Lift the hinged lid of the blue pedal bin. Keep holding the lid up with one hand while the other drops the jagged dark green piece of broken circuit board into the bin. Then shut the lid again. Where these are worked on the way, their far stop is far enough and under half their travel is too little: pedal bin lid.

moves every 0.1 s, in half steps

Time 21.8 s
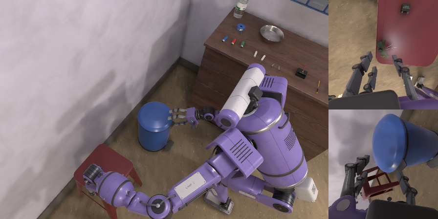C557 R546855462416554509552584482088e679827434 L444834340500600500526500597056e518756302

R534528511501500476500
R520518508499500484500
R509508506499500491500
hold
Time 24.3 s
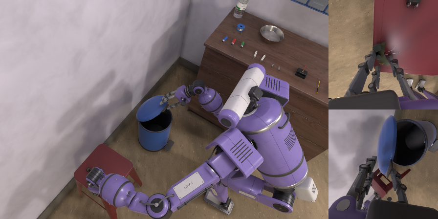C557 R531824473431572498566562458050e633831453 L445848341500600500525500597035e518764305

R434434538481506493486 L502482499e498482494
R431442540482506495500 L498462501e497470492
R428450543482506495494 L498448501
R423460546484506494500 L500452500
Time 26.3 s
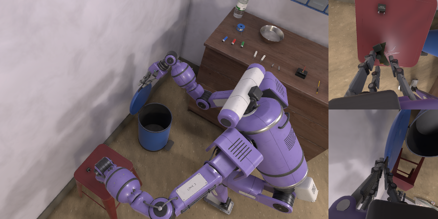C557 R493804495438576480566537435010e590807471 L455835357496599509525492597035e520755298

L556494593518500505500
L556496593518500505500
L556496593518500505500e503510498
L556494593518500505500e501514502
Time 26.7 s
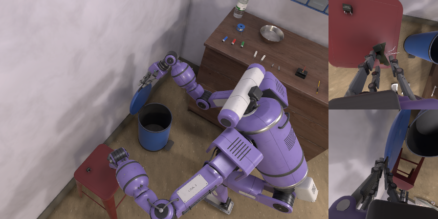C557 R493804495438576480566537435010e590807471 L467834377491597521525482595035e521756297

L556494593518502505500e500524507
L557496591518502505500
L557498591518500505500
L557502591518500505500
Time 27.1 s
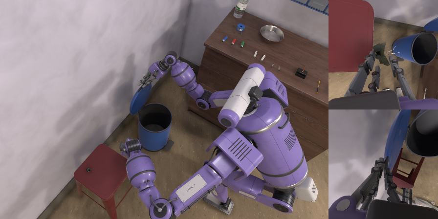C557 R493804495438576481566537435010e590807471 L479833397486593534527471592035e521763300

L556504593516500506500
L556506593516500506500
L556508593516500506500
L557512591515500505500
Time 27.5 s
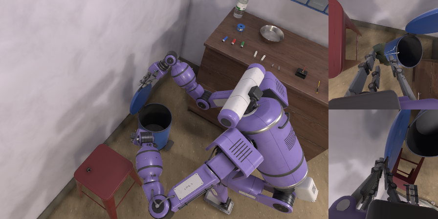C557 R493804495438576481566537435010e590807471 L491835418482588544528461588035e521778308

L556516590515500505500
L556518590516500506500
L556518590513500506500e515568559
L556518590513500506500e518564565
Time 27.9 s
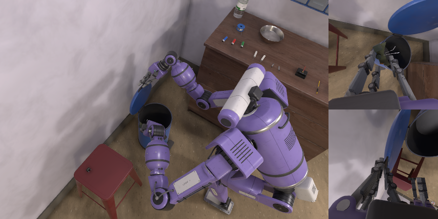C557 R493804495438576481566537435010e590807471 L504838438478582553530454583035e524794321

L555520588513502506500e526564565
L555524588515500505500e533564565
L551534586515500505500
L545546583513500506500
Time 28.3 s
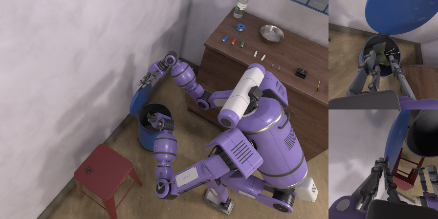C557 R493804495438576481566537435010e590807471 L515844457475575561532446578035e530807336

L528564572513500506500
L511582557510500505500
L500588540509500503500e535528525
L495582525507500503535
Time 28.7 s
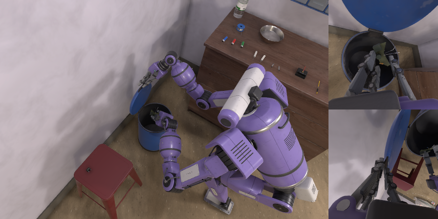C557 R493804495438576481566537435010e590807471 L519860471473569567534441573035e540817345

L493562514504500502500
L493542507503500501500
L496522501
L499508498
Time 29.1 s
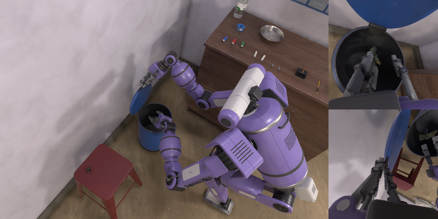C557 R493804495438576481566537435010e590807471 L518869474472567569535440572060e543819348

L499502498
hold
hold
hold
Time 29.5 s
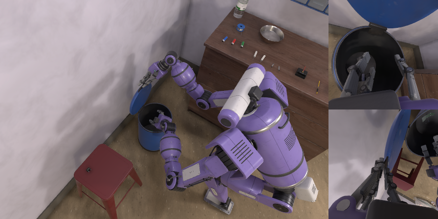C557 R493804495438576480566537435010e590807471 L518869474472567569535440572070e543819348

R513500491504500502503 L501488494
R531502482507498503517 L504472488
R554504469511496502500 L507452478
R567508461515494505518e560548482 L508440468e484486465
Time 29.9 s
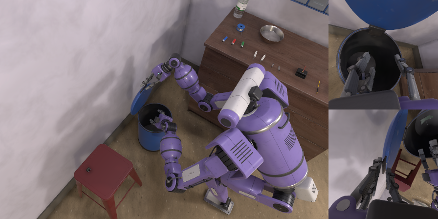C557 R500805491437576484566542438026e595812469 L519864471472567569535440572070e543818344

R577520454516494506500 L507432452500496500500e484482453
R581532452516494506509 L506432439500494500500
R578542451518494505500 L500440426500492500500
R575550453518492505515 L493454416500488500500
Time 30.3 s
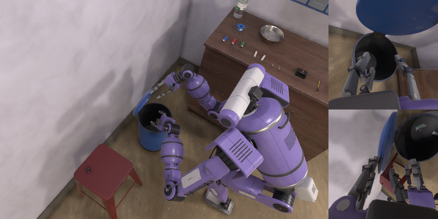C557 R515810483434574490566552446040e613824461 L520850460470567568532440573070e541814332

R570558457518492505500 L489468409500486500500e512480420
R565566460518494505521 L486476406500484500500e516476418
R558574464518494505500 L484480406500484500500e520472418
R551580469519492507520 L484482406500484500500e523468418
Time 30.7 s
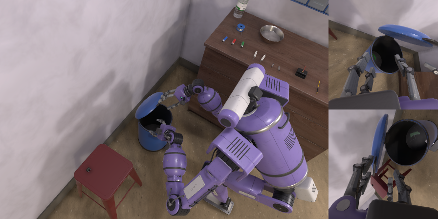C557 R532825473430572499566563459069e638832451 L517843438462567564523440576070e544809314

R541588471519492507500 L485486414500484500500e524468427
R533592474518494505511 L488488427500486500500
R526594478518494505500 L491490446500490500500
R521594481516494506500e575492468 L494494466
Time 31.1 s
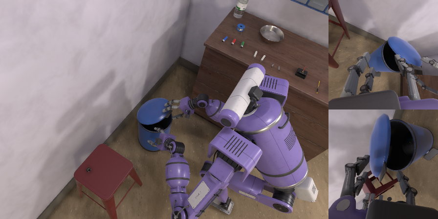C557 R538842467427569504565570470087e659832440 L515840423457567560516440578070e549803301

R516582487513496506500e558492479 L496498483
R510566493512496504500 L498500497498498501500
R504544495509498503500
R502528499504498502500
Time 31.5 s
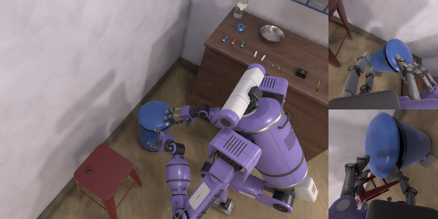C557 R542859465424565509563576480088e669831436 L515839420455567559515440579070e549802299

R499516498
R500510500
R500506500503500501500
R500506500
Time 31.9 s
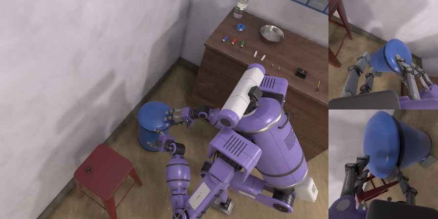C557 R542862464424564509562576482088e669830436 L515839420455567559515440579070e549802300

R500506500
R500506500
R498506501
R498508501
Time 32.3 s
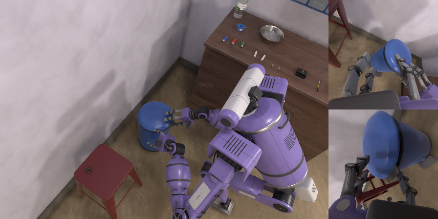C557 R542863464424564509562576482088e670830435 L515839420455567559515440579070e549802300

R498508501
R500508500
R500510500
R502512499
